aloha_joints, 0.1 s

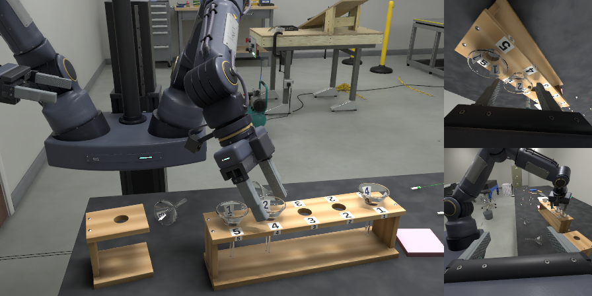R joints -2 16 -13 115 59 80 48, 380 -79 266, -3 97 -23, 100 4 2, 110. L joints -2 43 -2 73 -54 57 82, 636 327 129, 27 42 -87, -83 55 0, 70. Torso joints 519. Camera 1222 210 485, -92 6 -40, 6 100 -1
[-0.035, 0.758, -0.040, 1.269, -0.935, 0.994, 1.432, 0.64, -0.032, 0.277, -0.234, 1.999, 1.034, 1.396, 0.833, 1.00, 0.519]

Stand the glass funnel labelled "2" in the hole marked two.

[-0.034, 0.762, -0.042, 1.271, -0.936, 0.988, 1.436, 0.64, -0.032, 0.277, -0.234, 2.000, 1.034, 1.396, 0.833, 1.00, 0.519]
